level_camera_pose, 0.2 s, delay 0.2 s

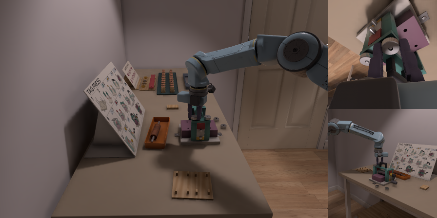R 117 407 836, 0 100 -1, -88 0 48, 24. Base. Camera 529, -1 41 91, 100 3 0
R529602459500600499412500548024 B500500500

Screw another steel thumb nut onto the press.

R527602458499600498475502597000
